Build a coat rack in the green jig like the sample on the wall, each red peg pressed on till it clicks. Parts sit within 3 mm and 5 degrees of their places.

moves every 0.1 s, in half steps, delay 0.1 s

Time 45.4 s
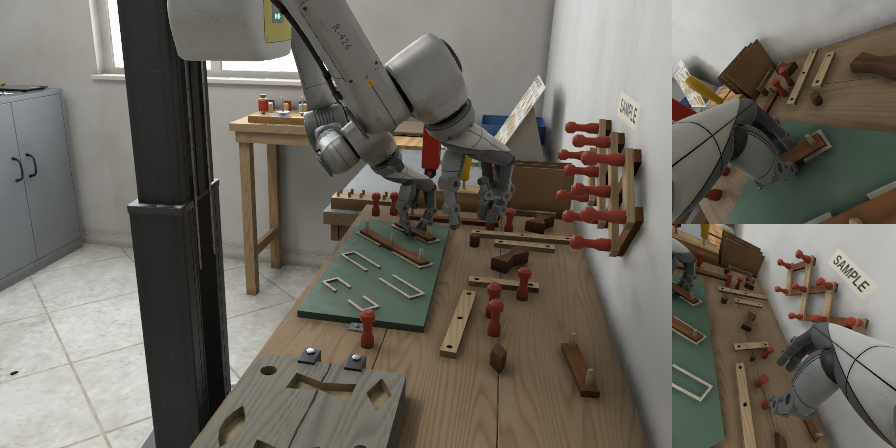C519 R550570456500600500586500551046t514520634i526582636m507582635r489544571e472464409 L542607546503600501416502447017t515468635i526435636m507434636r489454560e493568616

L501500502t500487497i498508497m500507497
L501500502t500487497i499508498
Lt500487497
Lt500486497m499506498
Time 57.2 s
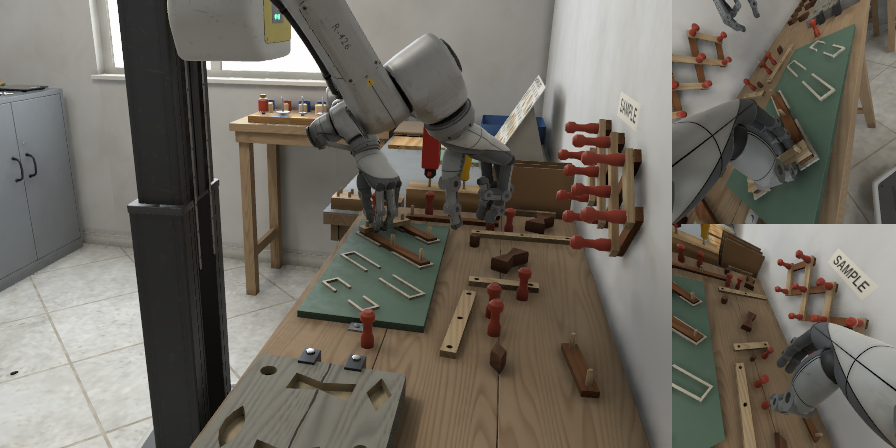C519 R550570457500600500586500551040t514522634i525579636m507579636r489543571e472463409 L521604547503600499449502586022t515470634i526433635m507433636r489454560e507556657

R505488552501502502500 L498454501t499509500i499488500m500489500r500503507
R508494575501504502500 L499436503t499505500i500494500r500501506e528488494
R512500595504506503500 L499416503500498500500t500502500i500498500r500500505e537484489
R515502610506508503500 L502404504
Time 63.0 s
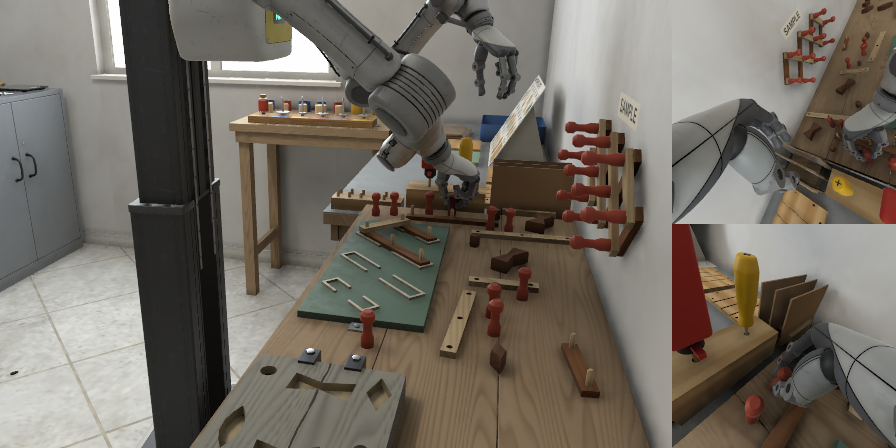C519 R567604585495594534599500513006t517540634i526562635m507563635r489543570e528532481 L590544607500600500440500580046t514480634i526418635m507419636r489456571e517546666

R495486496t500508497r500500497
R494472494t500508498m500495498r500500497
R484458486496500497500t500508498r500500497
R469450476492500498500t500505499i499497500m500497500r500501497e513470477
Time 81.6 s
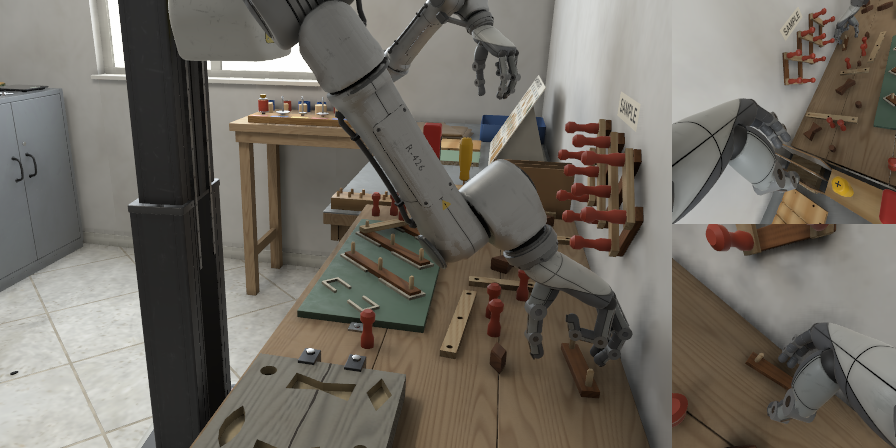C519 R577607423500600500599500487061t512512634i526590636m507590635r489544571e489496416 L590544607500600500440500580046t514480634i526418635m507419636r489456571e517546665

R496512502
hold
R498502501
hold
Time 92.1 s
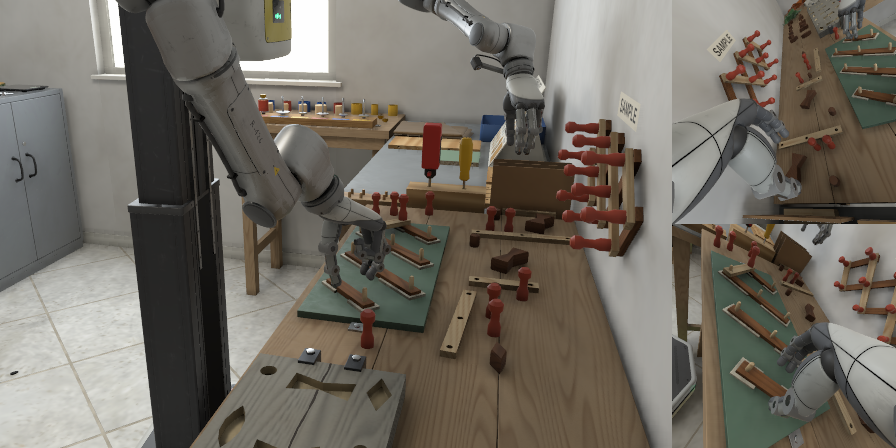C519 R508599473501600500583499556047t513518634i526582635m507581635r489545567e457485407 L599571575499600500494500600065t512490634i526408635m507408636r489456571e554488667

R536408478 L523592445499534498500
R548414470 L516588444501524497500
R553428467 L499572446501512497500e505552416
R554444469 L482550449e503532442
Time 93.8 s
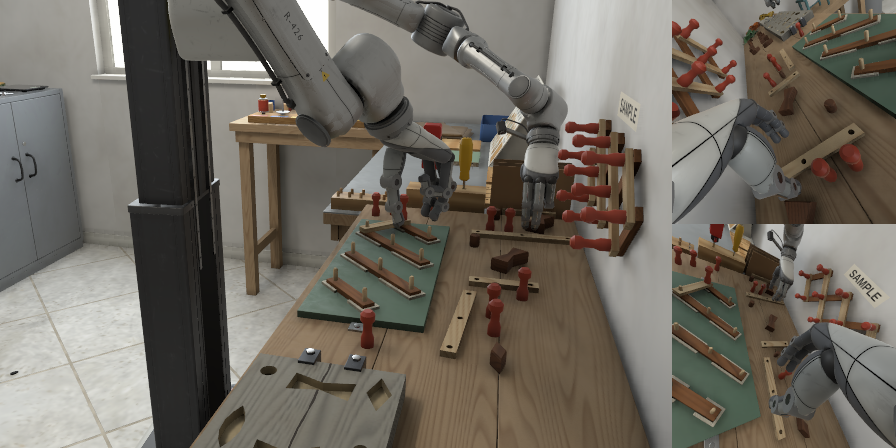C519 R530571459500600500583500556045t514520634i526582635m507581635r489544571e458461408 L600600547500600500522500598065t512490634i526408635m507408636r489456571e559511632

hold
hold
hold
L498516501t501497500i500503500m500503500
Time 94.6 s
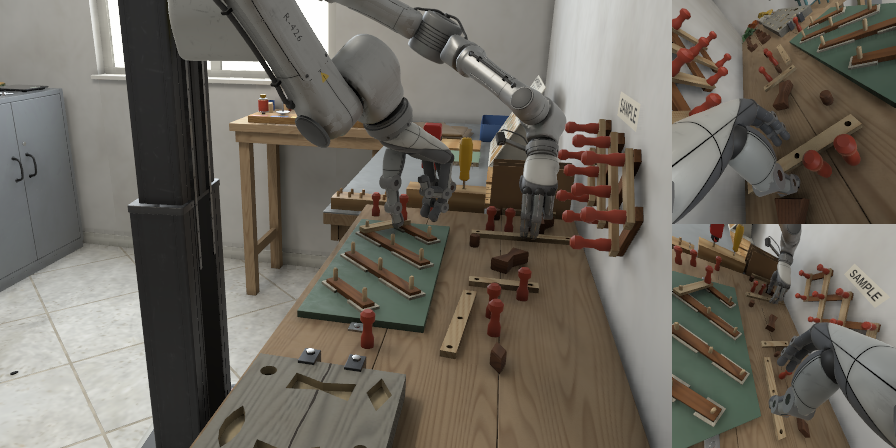C519 R529571459500600500583500556045t514520634i526582635m507581635r489544571e458461408 L600606547500600500522500598053t513484634i526414635m507415636r489456571e558515629

L496514502t502490500i500511500m500511500
Lt502491500i500511500m500511500
Lt502490500i500511500m500511500
Lt502488500i500511500m500506500
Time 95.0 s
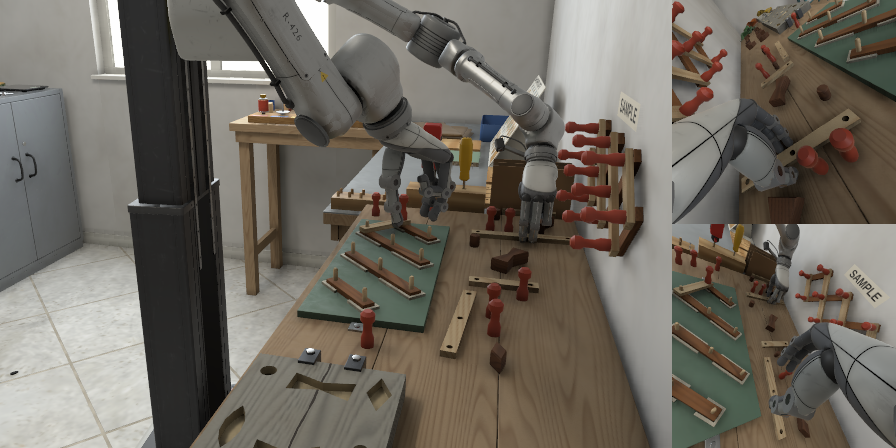C519 R529571459500600500583499556045t514520634i526582635m507581635r489544571e458461408 L600610547500600500522500598027t515473635i526430636m507430635r489456571e557517627

Lt502488500i500506500m500505500
Lt500497499i500501500m500501500
Lt501493497i499503498m500503498r500500499
Lt501489495i499505497m499505497r500500497
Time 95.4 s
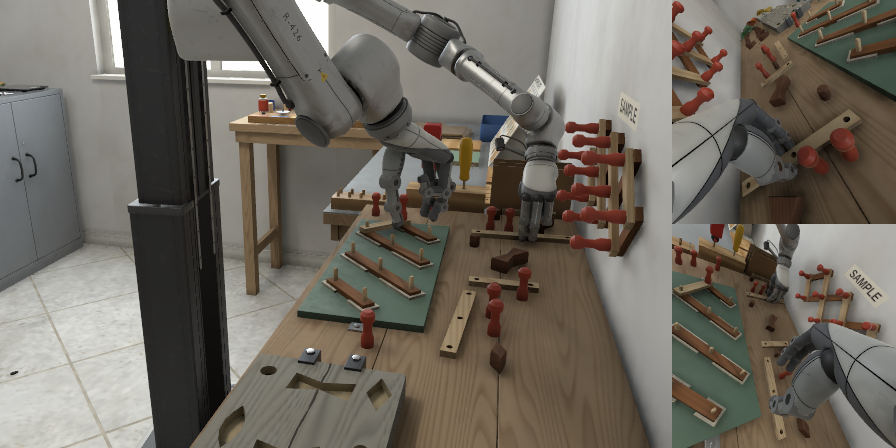C519 R529571459500600500583499556045t514520634i526582635m507581635r489544571e458461408 L600610547500600501522499598020t515470635i526435636m507435636r489456571e557517627

Lt501486496i499506498
L496492502t501486497r500500497
L496482502t501487497i499505499r500500497
L498472496t501488497m500505498r500500497e510482502
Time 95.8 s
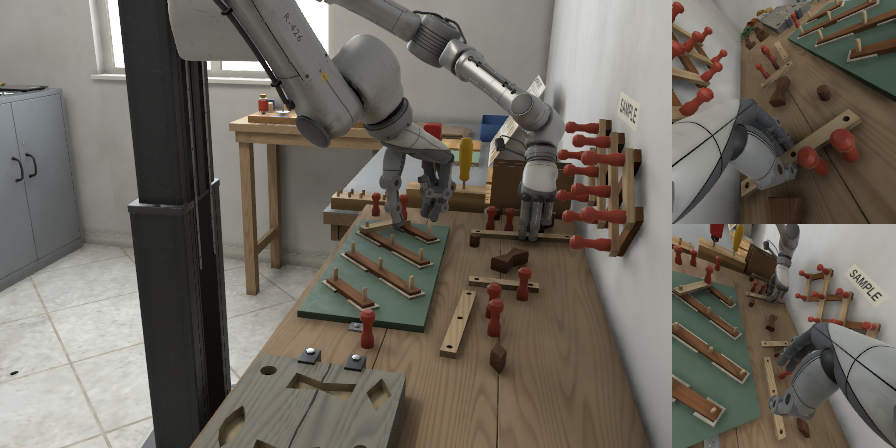C519 R529571459500600500583500556045t514520634i526582635m507581635r489544571e458461408 L600610547500600500522500598018t515469634i526435635m506435635r489456568e557517628

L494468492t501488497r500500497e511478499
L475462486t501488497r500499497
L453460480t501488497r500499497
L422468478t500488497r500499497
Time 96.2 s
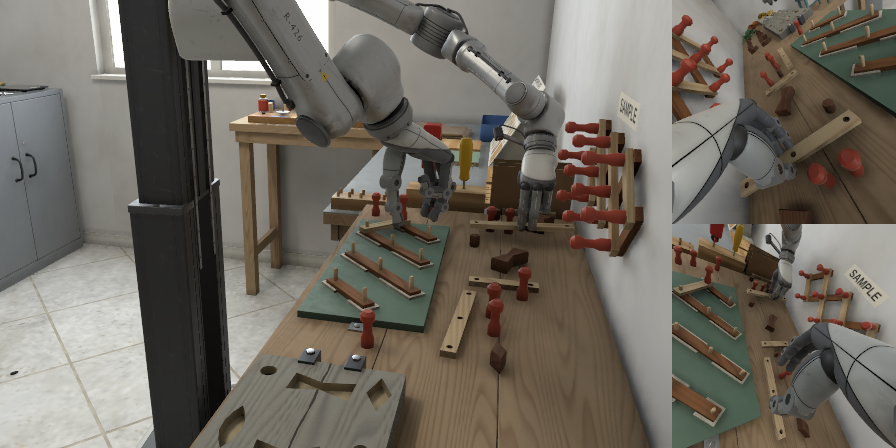C519 R529571459500600500583500556045t514520634i526582635m507581635r489544571e458461408 L598603545500600500522500598018t515469634i526435636m507435635r489456564e559512630

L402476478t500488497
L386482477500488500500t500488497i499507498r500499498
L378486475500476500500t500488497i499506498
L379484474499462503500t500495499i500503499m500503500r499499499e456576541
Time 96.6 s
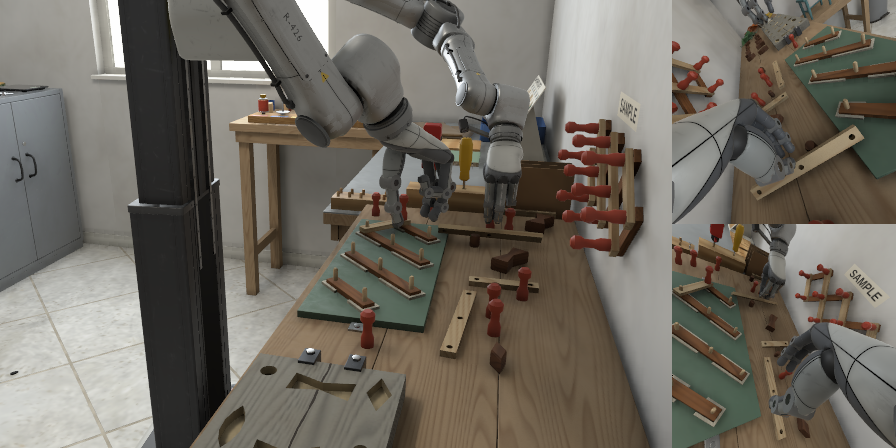C519 R529571459500600500583500556045t514520634i526582635m507581635r489544571e458461408 L576598539501600501516499599003t517459632i525440634m506440633r489454561e559508637

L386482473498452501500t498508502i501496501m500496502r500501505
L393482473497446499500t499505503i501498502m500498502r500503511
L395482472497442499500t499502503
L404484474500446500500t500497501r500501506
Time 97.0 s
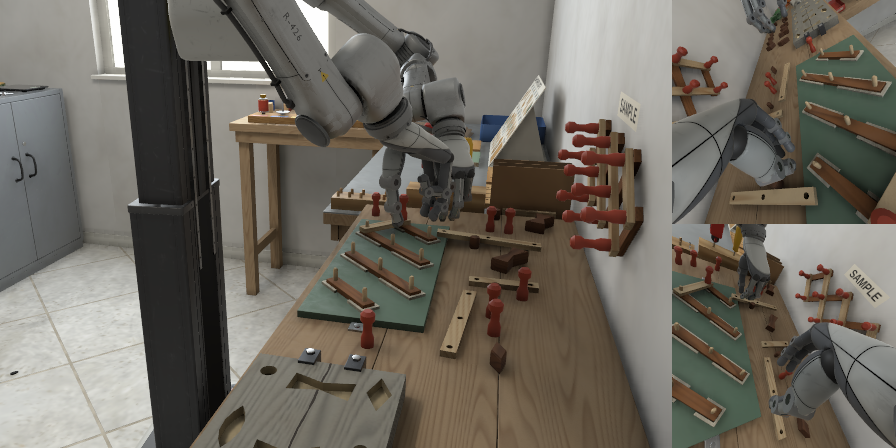C519 R529571459500600500583500556045t514520634i526582635m507581635r489544571e458461408 L554594533500600501487499599009t516463633i526438635m506438635r489456565e546528644

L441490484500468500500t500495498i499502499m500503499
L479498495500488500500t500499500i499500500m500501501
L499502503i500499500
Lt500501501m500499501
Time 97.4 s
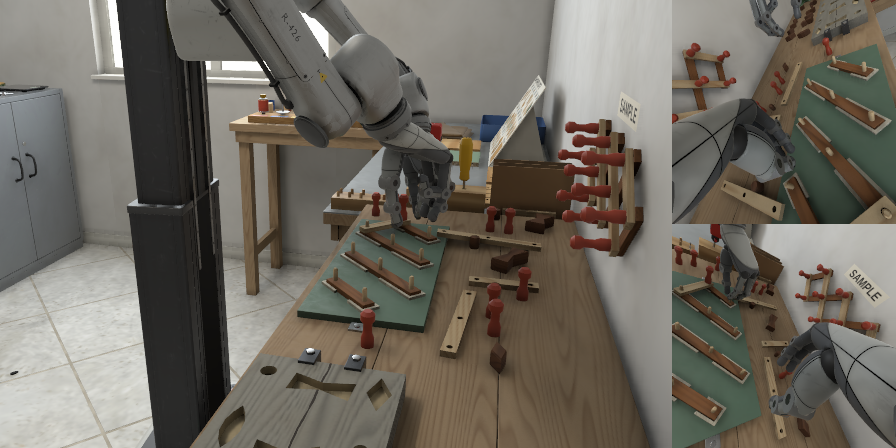C519 R529571459500600500583499556045t514520634i526582635m507581635r489544571e458461408 L541592529500600500463500593003t517459634i525440635m506440635r489457571e534543641

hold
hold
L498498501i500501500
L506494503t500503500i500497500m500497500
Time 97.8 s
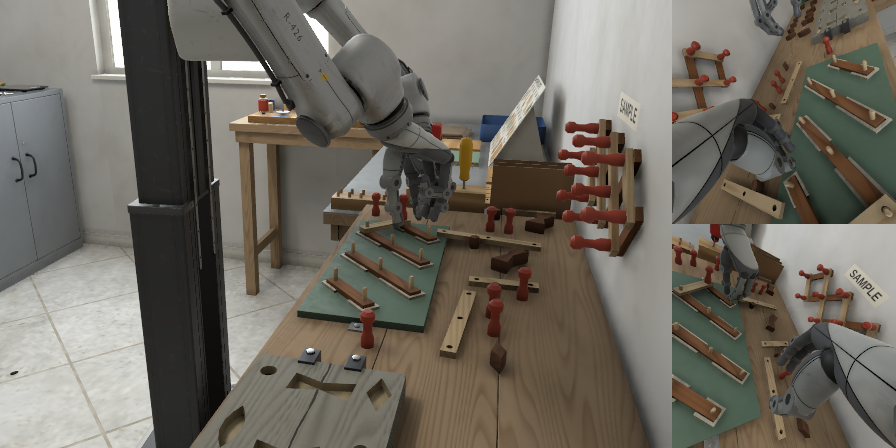C519 R529571459500600500583500556045t514520634i526582635m507581635r489544571e458461408 L541592529500600500462500593005t517460635i526439635m506439636r489457571e534544641

L514490506t499507500i500493500m500493500
L523490508500502500500t498510500i500490500m500490500
L527492508500506500500t498511499i500489500m500489499
L532494510500512500500t498511499i500489500m500489499
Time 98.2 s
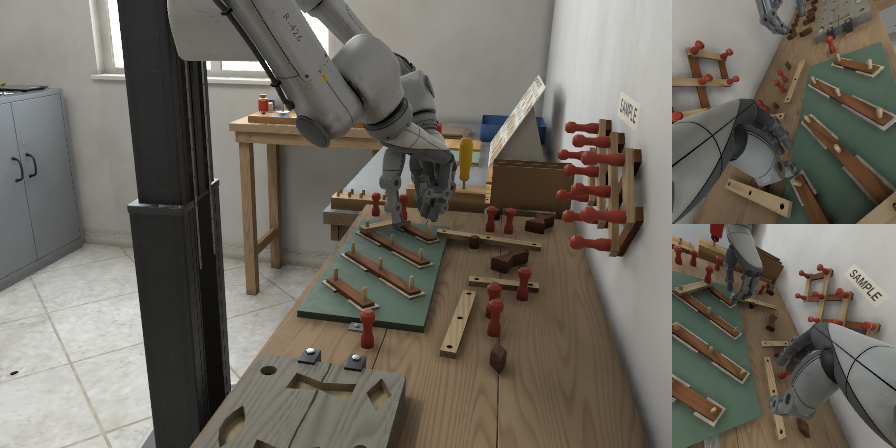C519 R529571459500600500583500556045t514520634i526582635m507581635r489544571e458461408 L545591530500600500464500593021t515468635i526431635m507431636r489457571e536542642

L541498512500516500500t498511500i500489500m500489500
L549500515500522500500t498511500i500489500m500489500
L551500516500528500500t498511500i500489500m500489500
L556500516500532500500t498510500i500490500m500490500
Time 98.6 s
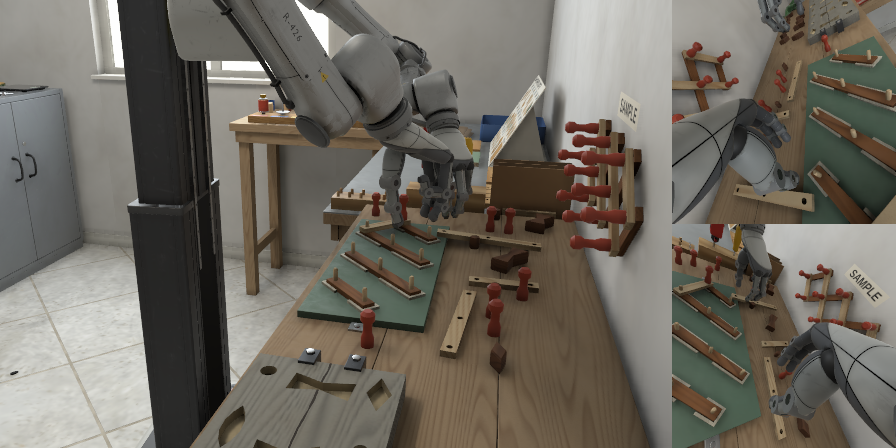C519 R529571459500600500583500556045t514520634i526582635m507581635r489544571e458461408 L555591532500600501477499597049t513481634i526417635m507417635r489457571e542534644

L558502515498534501500t499507500
L556504516498532501500
L553506515500530500500e549420476
L549508515500528500500e544424468
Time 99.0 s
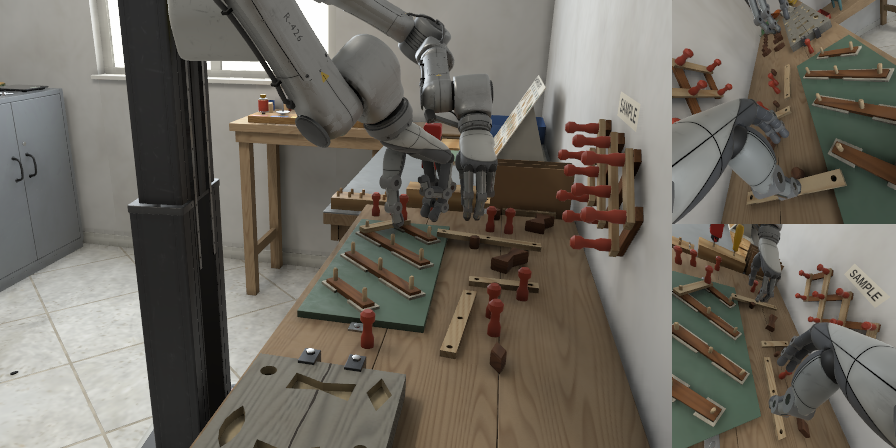C519 R529571459500600500583500556045t514520634i526582635m507581635r489544571e458461408 L567592535499600500501500600065t512490634i526409635m507409635r489457571e553518644

L545508512500526500500
L538510512500522500500
L532512510500516500500
L523514508500512500500
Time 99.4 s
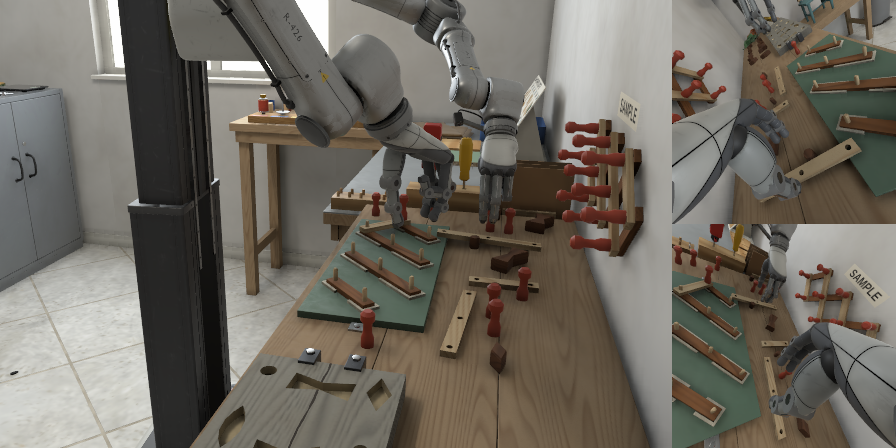C519 R529571459500600500583500556045t514520634i526582635m507581635r489544571e458461408 L577595538500600500519500598065t512490634i526409635m507409635r489457571e561505637

L514514506500508500500
L507514505
L504512503500502500500
hold
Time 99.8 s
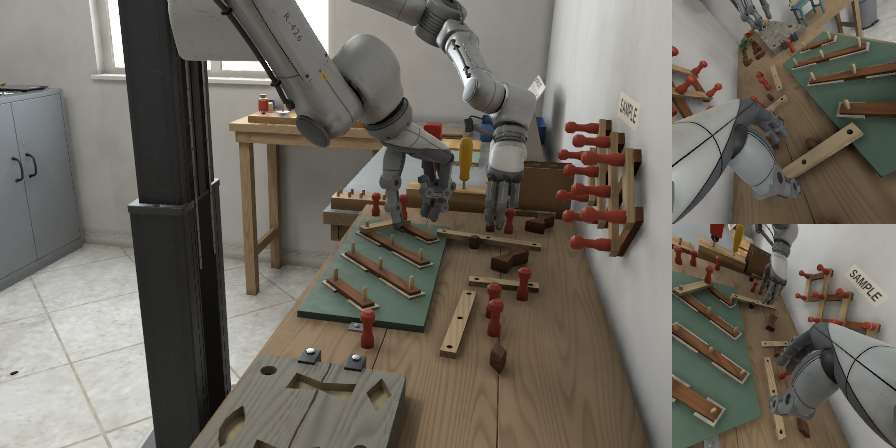C519 R529571459500600500583500556045t514520634i526582635m507581635r489544571e458461408 L580598538500600500524500597065t512490634i526409635m507409635r489457571e561506635

L499502503
hold
hold
L496516502t501497500i500502500m500502500
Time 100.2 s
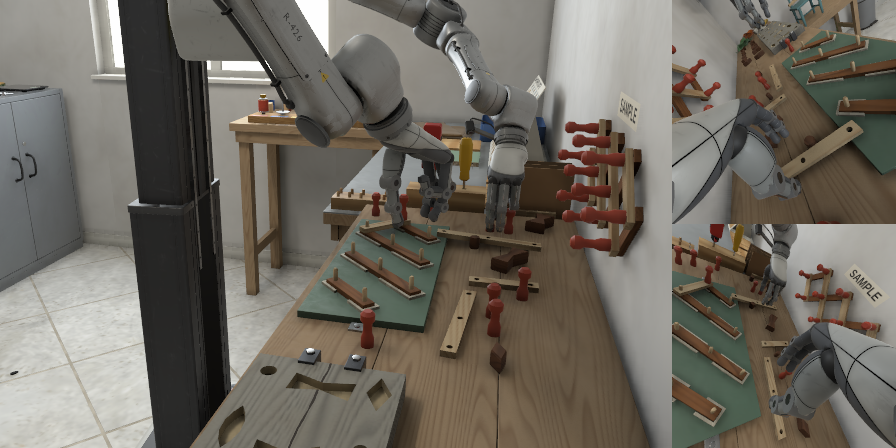C519 R529571459500600500583500556045t514520634i526582635m507581635r489544571e458461408 L580599538499600500524500597065t512490634i526409635m507409635r489457571e560507634

L497534504499500498500t501493500i500505500m500505500
L497540504t502490500i500509500m500508500e493524483
L499536503t502489500i500510500m500510500
L498524501t502490500i500511500m500511500
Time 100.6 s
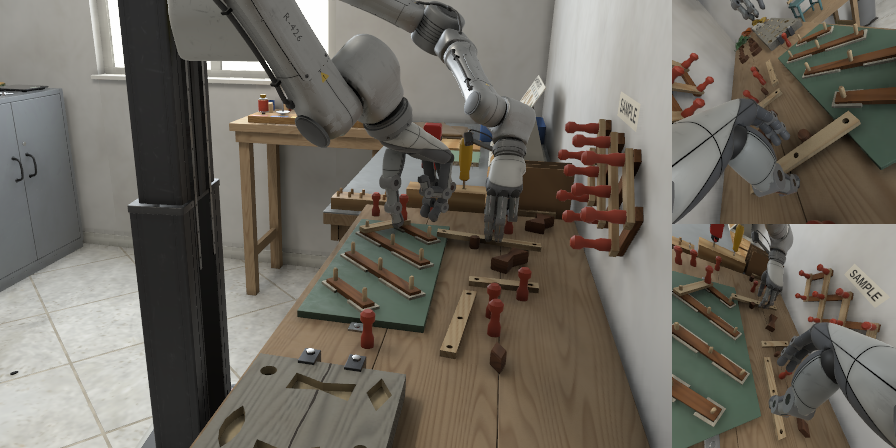C519 R529571459500600500583500556045t514520634i526582635m507581635r489544571e458461408 L580606539500600500525500597051t513482634i526415635m507415635r489457571e559511632

L496512502t502490500i500511500m500511500
L499504503t501491500i500511500m500511500
Lt502491500i500511500m500511500
Lt502490500i500511500m500511500
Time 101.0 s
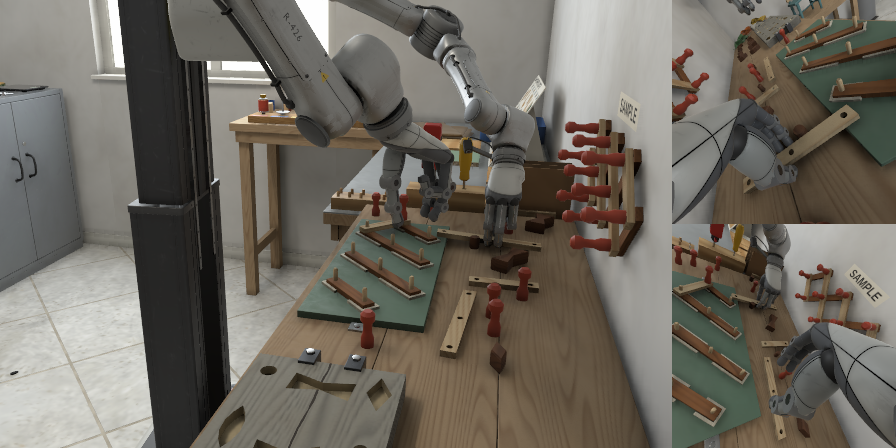C519 R529571459500600500583500556045t514520634i526582635m507581635r489544571e458461408 L580609539500600500524500597025t515470634i526429636m507429635r489457571e558513631

L496498502t501491500i500506500m500505500
Lt500498499i499501499m500501499
Lt500494497i499503498m500502498r500499498
Lt501489496i499505498m500504497r500500497
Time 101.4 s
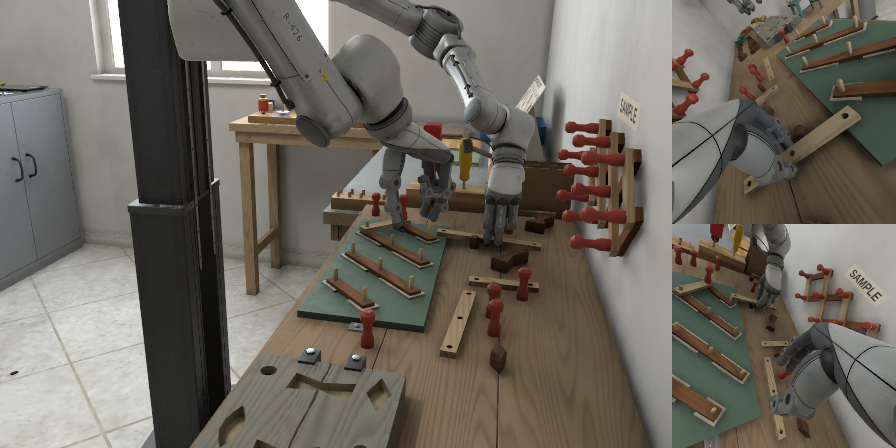C519 R529571459500600500583500556045t514520634i526582635m507581635r489544571e458461408 L580609538500600500524500597019t515468635i526433636m507433636r489457571e558513631

Lt501489496r500500497
L498494501t501488497i499507498m500506498r500500497
L498490501t501489497r500500497
L499486503t501489497r500500497
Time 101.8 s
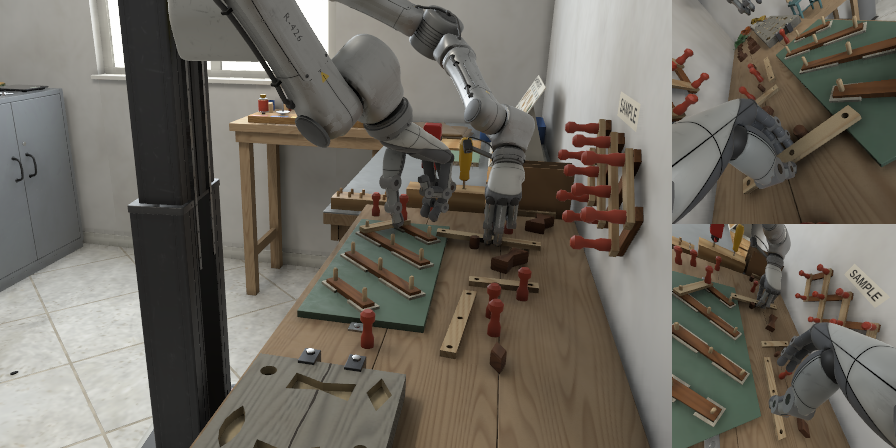C519 R529571459500600500583500556045t514520634i526582635m507581635r489544571e458461408 L580608538500600500524500597018t516467634i526433636m507433635r489456567e558513631

L497484504t501489497r500499497
L496480502
L496476502t501489497r500499497
L498472501
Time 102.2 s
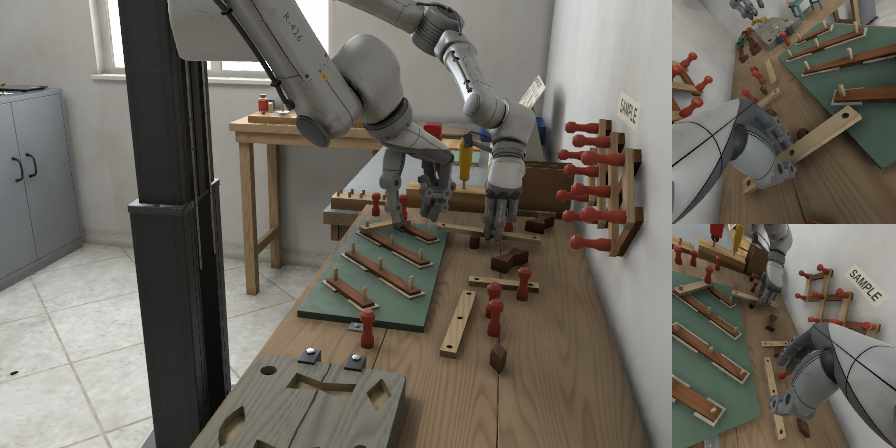C519 R529571459500600500583500556045t514520634i526582635m507581635r489544571e458461408 L580606539500600500524500597018t516467634i526434636m507433635r489456564e559511632

L496468502
L491464500t501489497r500499498
L480460497502498499500
L457464491502488499500
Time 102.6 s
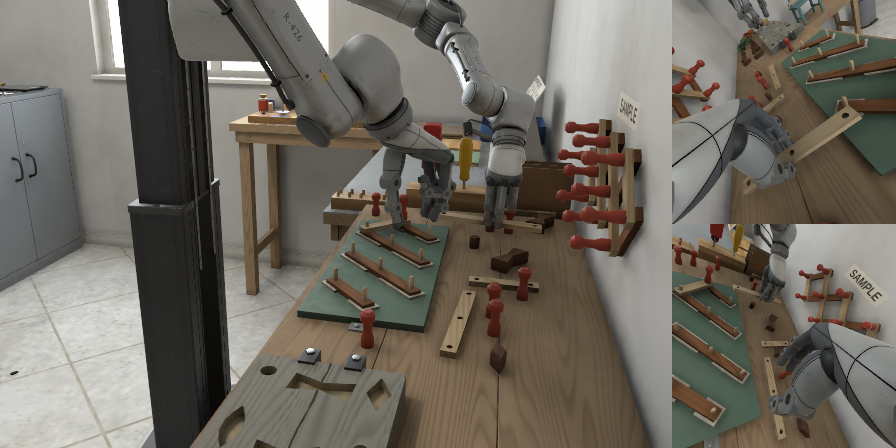C519 R529571459500600500583500556045t514520634i526582635m507581635r489544571e458461408 L579598538500600500524500597018t516467634i526434636m507433635r489455561e560507634

L432472487499476498500
L412482484499464498500
L401490480498456496500
L398494479497448495500
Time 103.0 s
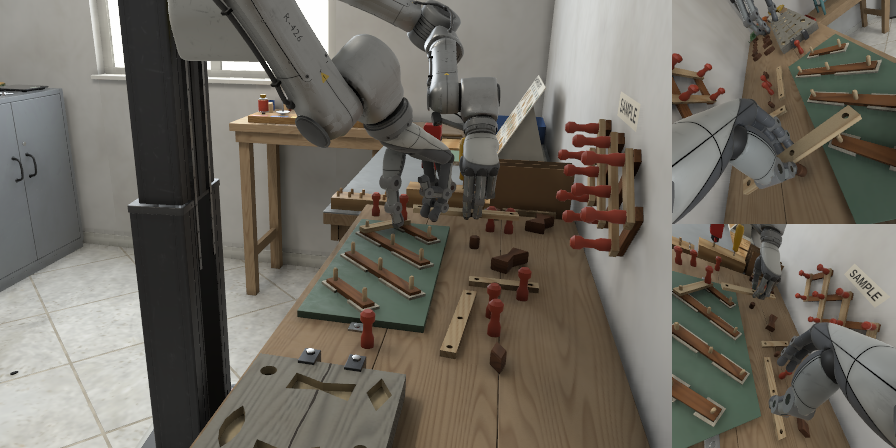C519 R529571459500600500583500556045t514520634i526582635m507581635r489544571e458461408 L565593535502600501504499600018t516467634i526434636m507433635r489454560e558510641

L397498478499442494500
L401502476500444496500
L406504477500452496500
L420508482503462496500
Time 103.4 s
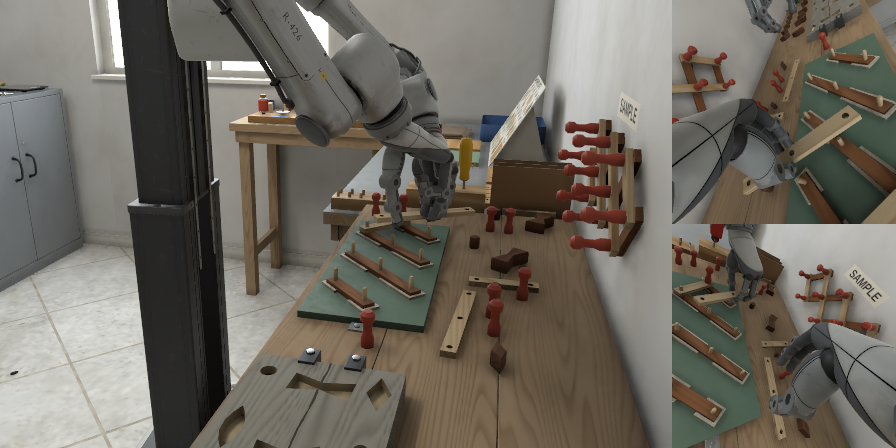C519 R529571459500600500583499556045t514520634i526582635m507581635r489544571e458461408 L544593529504600502465500594018t516467634i526434636m507433635r489454560e539538642

L433512486503472496500
L450516491501484497500
L466518496500492500500
L481512499
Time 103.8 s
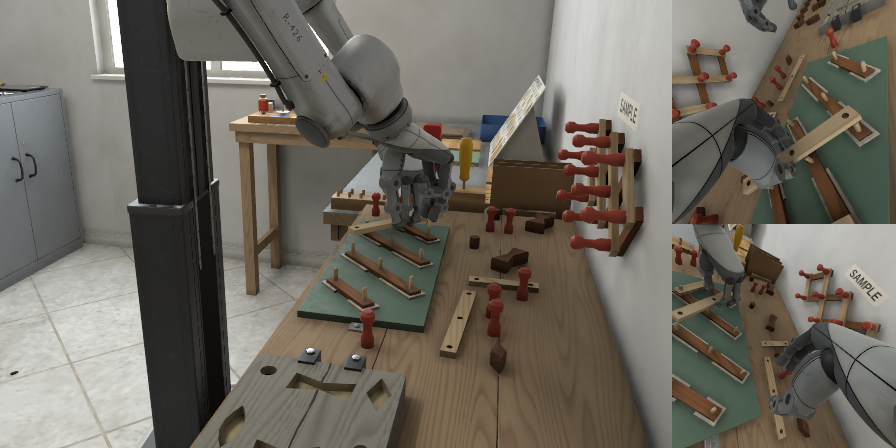C519 R529571459500600500583499556045t514520634i526582635m507581635r489544571e458461408 L532595526506600503450500586018t516467634i526434636m507433635r489454560e525552635

hold
L498500501
hold
hold
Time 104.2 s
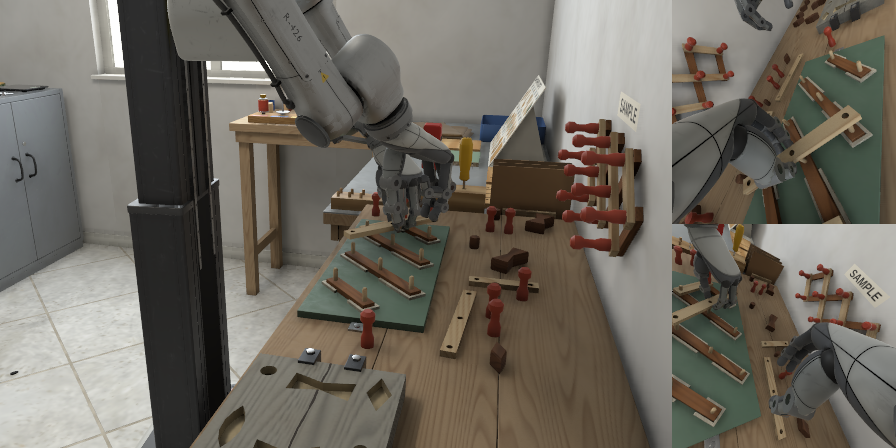C519 R529571459500600500583500556045t514520634i526582635m507581635r489544571e459461408 L530597526505600503448500586018t516467634i526434636m507433635r489454560e523554634

L499502503499500498500
L500510504
L500512504497500499500
L499510503e501498502
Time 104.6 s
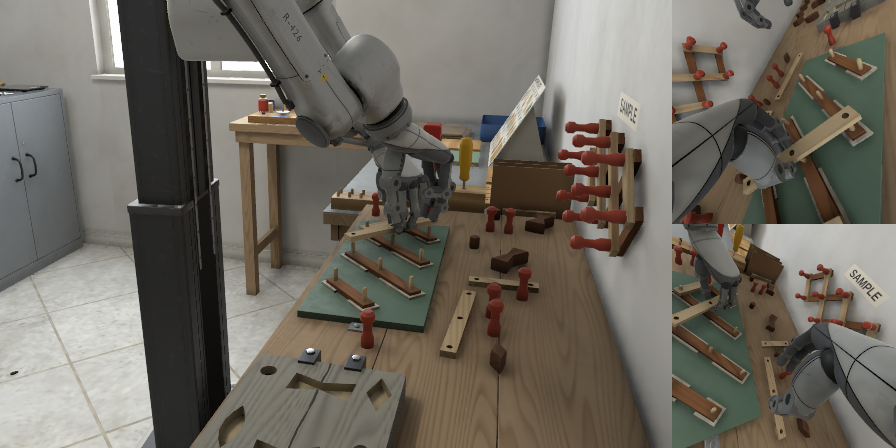C519 R529571459500600500583500556045t514520634i526582635m507581635r489544571e458461408 L530598526506600503448501586018t516467634i526434636m507433635r489454560e523554634

L498510501
R499498503 L498510501
L498506501
hold
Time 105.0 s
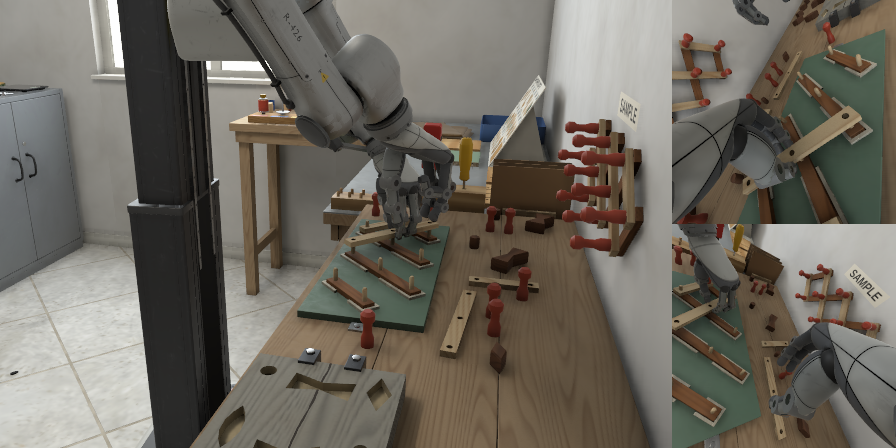C519 R529571459500600500583500556045t514520634i526582635m507581635r489544571e459461408 L530601526506600502448501586018t516467634i526434636m507433635r489454560e522554635

hold
L497506504
L497514504
L499516503
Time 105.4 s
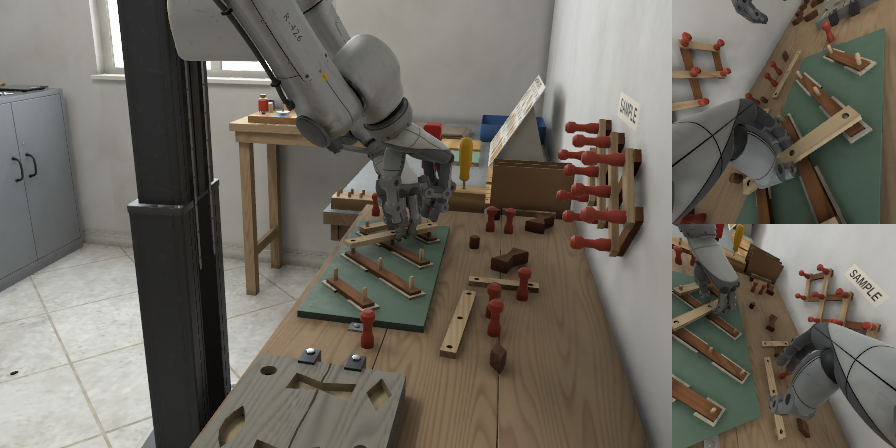C519 R529571459500600500583500556045t514520634i526582635m507581635r489544571e459461408 L530602526506600502448501586018t516467634i526434635m507434635r489454560e522554635

L498514501
L498510501
L499506503
L499506503
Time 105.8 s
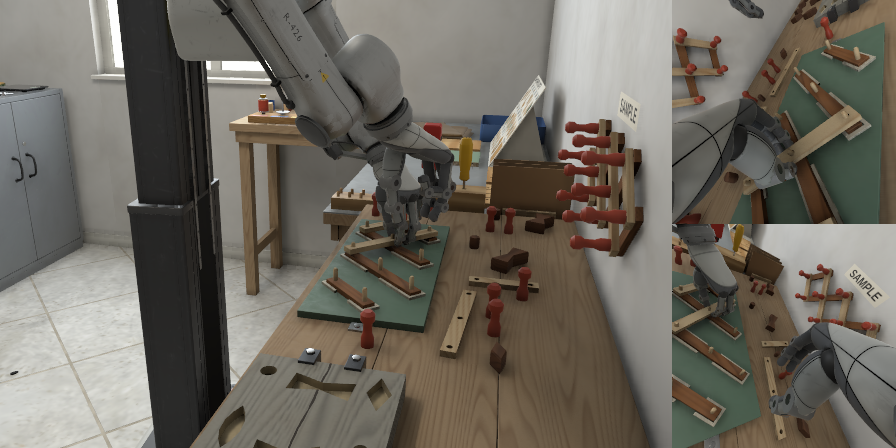C519 R529571459500600500583499556045t514520634i526582635m507581635r489544571e459461408 L530604526506600502448502586018t516468634i526434635m507434635r489454560e521555635

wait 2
L499508503
L499512503502500499500
Li499505499m499505498r500499500
L498512505
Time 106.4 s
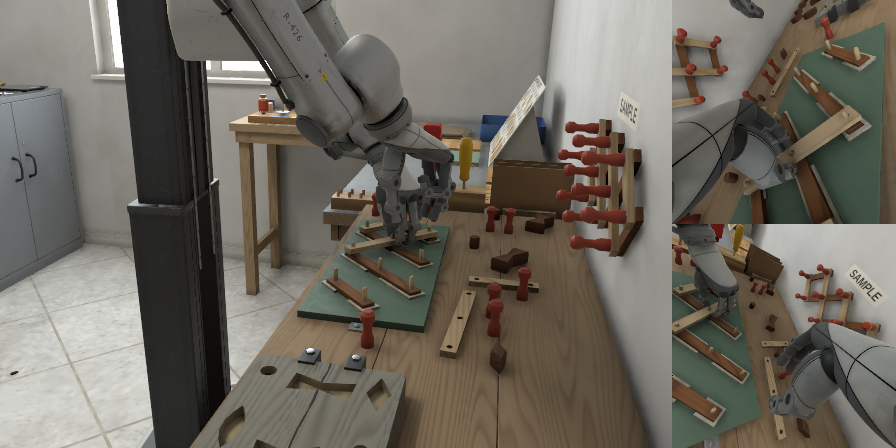C519 R529571459500600500583499556045t514520634i526582635m507581635r489544571e459461408 L530604526506600502448501586018t516468634i526435635m507434635r489454560e521555634

hold
hold
R512496496 Lt501494499i500502499m500502499
R527494490t500504500i500498500m500498500 L498514505t500499500i500500499m501500500
R544504485500504500500t500501500i500499500m500499500 Lt500501500i500499500m500499500
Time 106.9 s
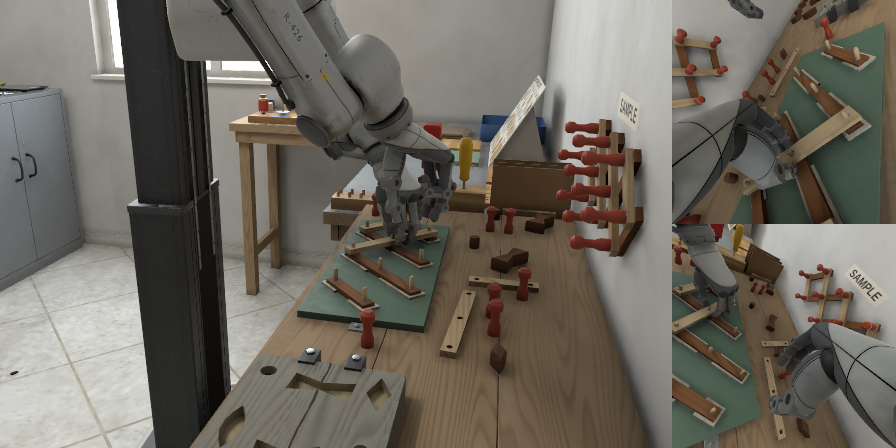C519 R530571459500600500583499556045t514520634i526582635m507581635r489544571e459461408 L530604526506600502449502586018t516468634i526435635m506434635r489453560e521555635

R559518480500508500500t500501500i500499500
R575532471500514500500t500505499i500497499m500497499r500500499 Lt500502500i500499500m499499499
R583540469500518500500t500500501i500499500m500499500r500500501 L498512505t500503501i500498501m500499500
R578548472499520498500t500499500 L498500505t499507500i500493500m500495500
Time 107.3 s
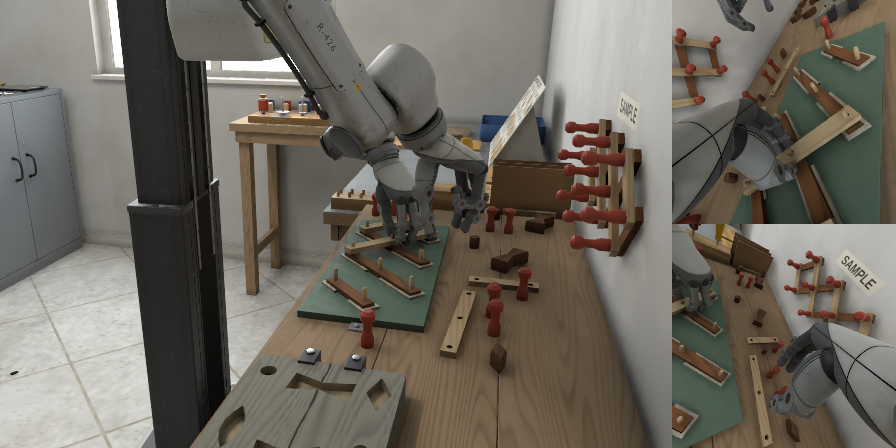C519 R540573455500600501585500553042t514522634i526580635m507580635r489544571e468466408 L530604526506600502449501586019t515469633i526434635m506433635r489453560e521555634

R565552477497518499500m500501501 L498482505t498512501i500486501m500490501r500502505
R543552484497514499500t500499500 L499456503500498500500t498515500i500481500m500488500r500503507e520488496
R527548490499510498500 L499430503t499507500i500489500m500491500r500503507
R512540496 L497408504t500501500i500497500r500501506
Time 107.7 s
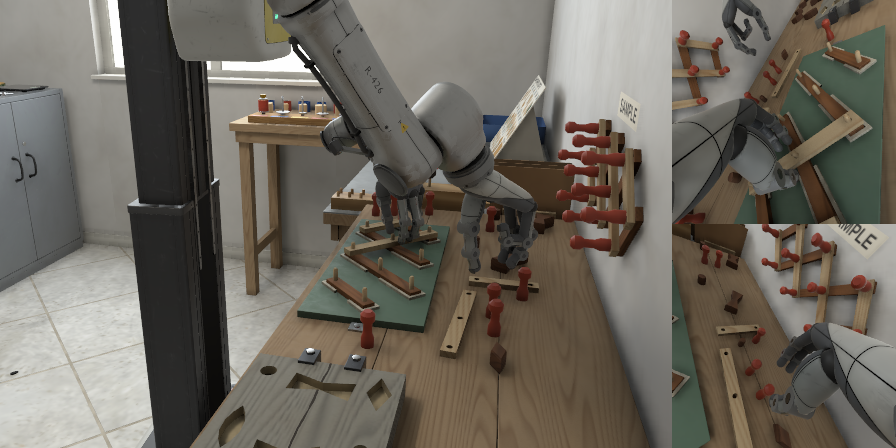C519 R557586449499600501591500541042t514522634i526579635m507579636r489544572e478476410 L531600526506600503448501585041t514480634i526421635m506423636r489455565e522554634

R503530501 L498392505501498502500
R498516501 L509384518i500502500e545466492
L522384533501498502500t500499500r500500501e551456507
L539398556499496503500r500500501e548452535
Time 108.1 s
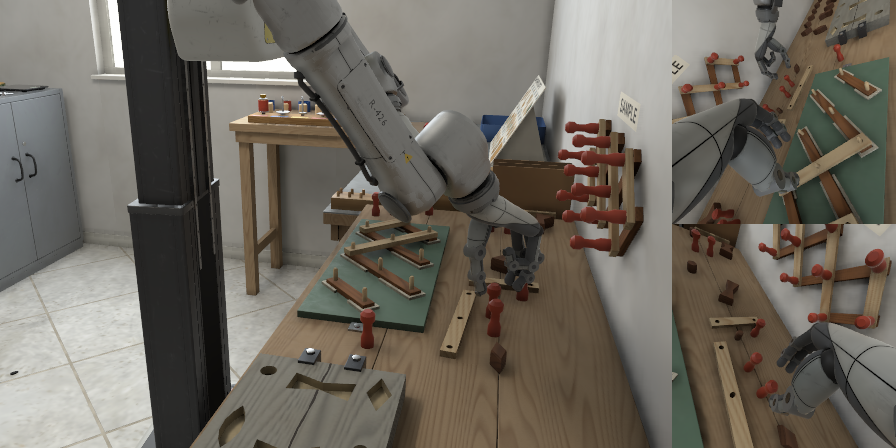C519 R559593448500600501592500539042t514521634i526579635m507579636r489544572e479484410 L531582527505600502447501585047t513481634i526418635m506419635r489457570e529549633

L552416576
L562440591501498502500
L570456597501496502500
L572466600498496501500
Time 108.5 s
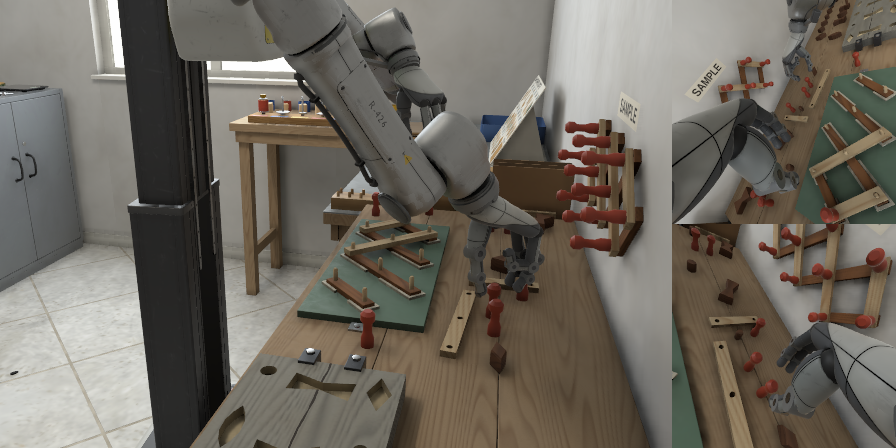C519 R559593448500600501592500539042t514521634i526579635m507579636r489544572e478484410 L542561542504600502445500584046t513480634i526418635m506419635r489457571e537539646

L572468602498496501500
L573470602499496503500
L572470600e486418601
L572470600500496500500e480416594
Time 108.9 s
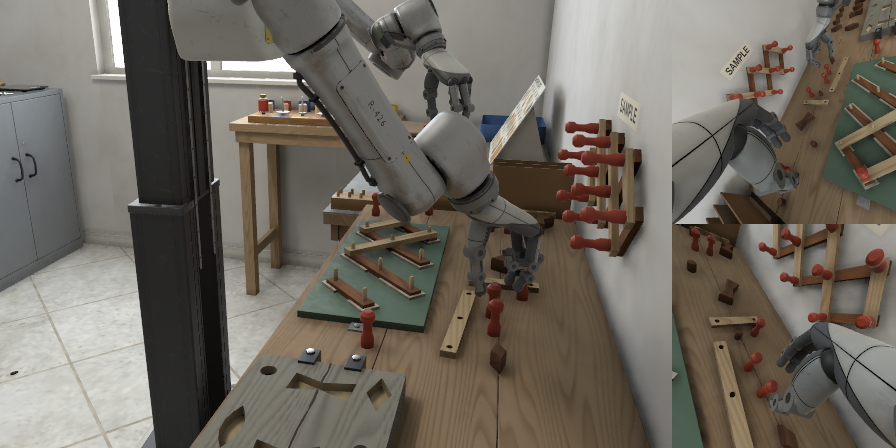C519 R559593448500600501592500539042t514521634i526579635m507579636r489544572e478484410 L558554563502600501443500582046t513480634i526418635m506419635r489457571e535526669

L570470601500496500500
L569470599499496503500
L568470598
L563474589500496500500
